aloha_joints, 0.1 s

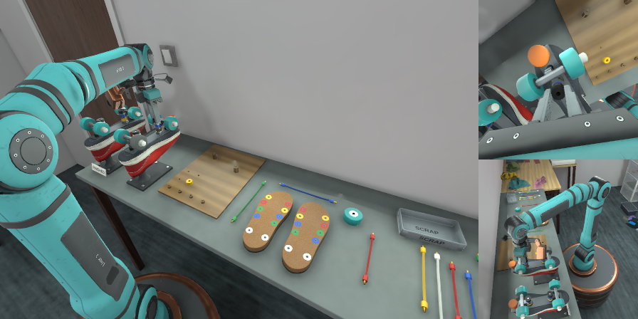R joints -19 -6 100 0 86 -135, 567 172 1022, 0 0 -100, -44 -90 0, 24. Camera -88 -463 1413, 74 33 -59, 37 -93 -5
[-0.329, -0.108, 1.738, -0.003, 1.508, -2.354, 0.22]

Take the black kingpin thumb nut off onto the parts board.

[-0.329, -0.109, 1.734, -0.002, 1.512, -2.877, 0.00]
